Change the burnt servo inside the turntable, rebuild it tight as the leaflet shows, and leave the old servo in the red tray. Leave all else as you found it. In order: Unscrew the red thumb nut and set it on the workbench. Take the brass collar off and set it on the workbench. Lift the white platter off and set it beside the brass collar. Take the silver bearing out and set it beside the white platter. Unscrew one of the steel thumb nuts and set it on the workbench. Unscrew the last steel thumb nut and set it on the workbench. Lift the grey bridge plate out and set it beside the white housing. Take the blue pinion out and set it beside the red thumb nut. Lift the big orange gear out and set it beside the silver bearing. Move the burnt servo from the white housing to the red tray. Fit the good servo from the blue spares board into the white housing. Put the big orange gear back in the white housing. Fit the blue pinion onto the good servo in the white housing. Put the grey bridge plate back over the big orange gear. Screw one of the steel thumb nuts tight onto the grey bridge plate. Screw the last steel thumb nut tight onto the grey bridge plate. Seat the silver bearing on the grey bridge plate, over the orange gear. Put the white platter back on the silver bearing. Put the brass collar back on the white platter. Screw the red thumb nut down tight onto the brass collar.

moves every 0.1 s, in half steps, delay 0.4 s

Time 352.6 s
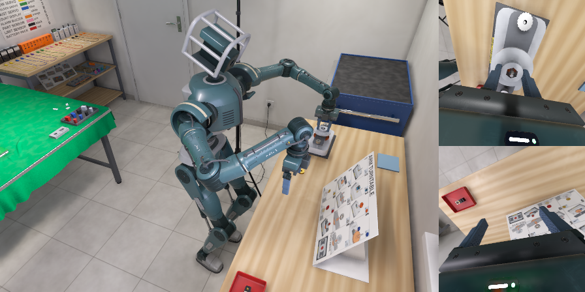C538 R553685431500600500551500586110e487663418 L630736579500600500589500454043e583671637

L498500499500492500500
L499500497500504500500
L499500497500514500500
L501500498499506502500
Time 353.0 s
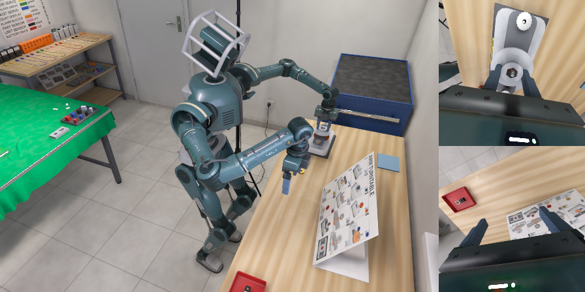C538 R553685431500600500551500586110e487663418 L630736579500600500589500454043e583671637

L500500500499496502500
hold
hold
L500506500
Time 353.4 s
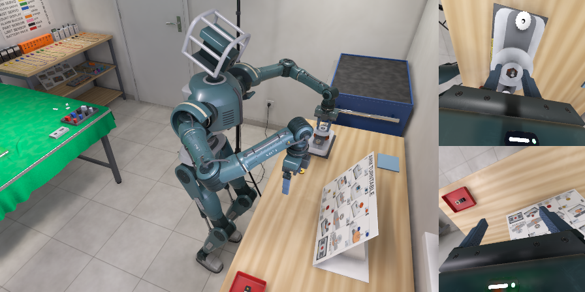C538 R553685431500600500551500586110e487663418 L630736579500600500587500451043e583671637

L500512500
L500512500
L500510500
L500506500
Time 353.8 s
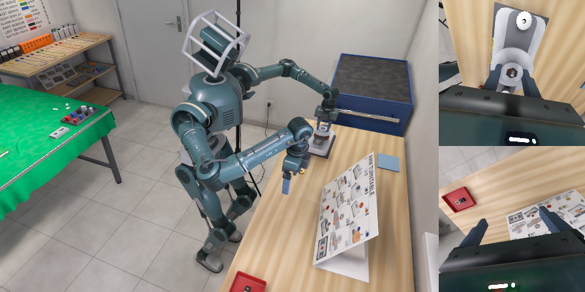C538 R553685431500600500551500586110e487663418 L630736579500600500588500453043e583671637

hold
hold
L500502500500500500514
hold
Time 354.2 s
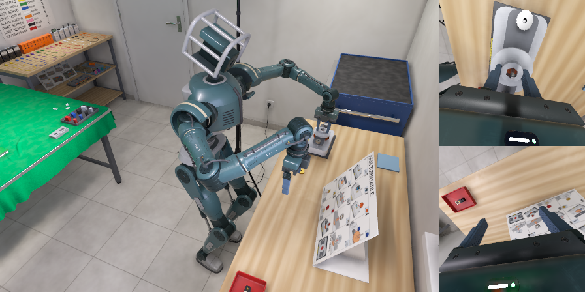C538 R553685431500600500551500586110e487663418 L630738579500600500588500453043e583671637

L499500502
hold
hold
hold
hold
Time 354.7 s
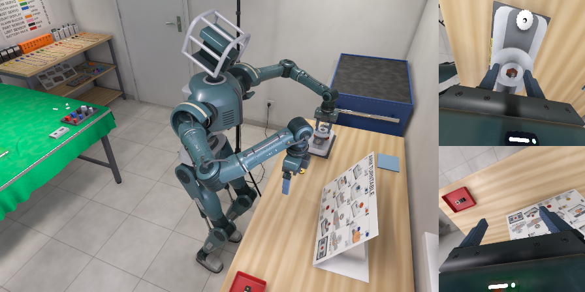C538 R553685431500600500551500586110e487663418 L630738579500600500588500453056e583671637

hold
L499482497
L495466491
L479462470
L462468446
L452494430e521496470
